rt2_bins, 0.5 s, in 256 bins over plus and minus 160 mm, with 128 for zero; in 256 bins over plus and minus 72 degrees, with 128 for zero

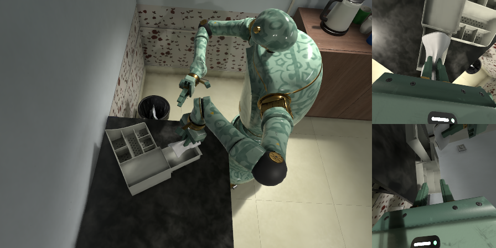R 480 80 889, 40 91 -13, 6 12 99, 30. L 449 308 934, 24 14 -96, 51 -86 0, 10. Camera 479 744 1795, -3 -52 -86, -100 -4 6

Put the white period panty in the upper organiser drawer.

0 128 128 128 128 128 128 183 136 132 93 129 128 118 243
